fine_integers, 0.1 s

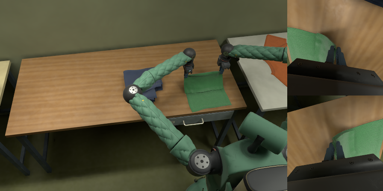R 790 -130 238, -3 0 -100, -100 -1 3, 9. L 788 139 239, -3 0 -100, 100 0 -3, 9. Base. Camera -417 586 1656, 60 -6 -80, -13 -99 -2
79017,-12971,23783,22154,-21953,-334,949,78834,13939,23855,-21971,-22078,327,874,0,0,0

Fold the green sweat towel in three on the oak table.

79110,-12942,25636,22216,-22013,-219,611,78928,13970,25698,-22024,-22131,193,550,-10,-21,-3
